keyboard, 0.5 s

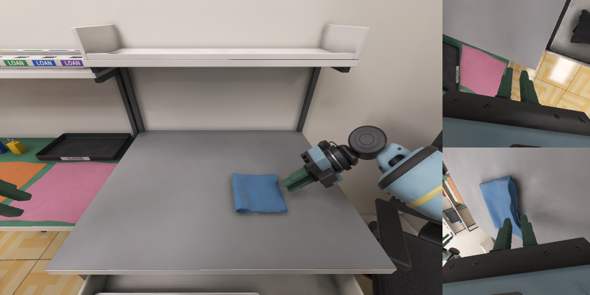R 192 388 355, -73 69 0, 69 73 1, 18. L -334 246 185, 8 94 34, 7 33 -94, 15. Base. Head 0 36. Camera 542, 0 59 81, 100 0 0

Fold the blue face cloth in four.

R> d17 r23 s3 l6
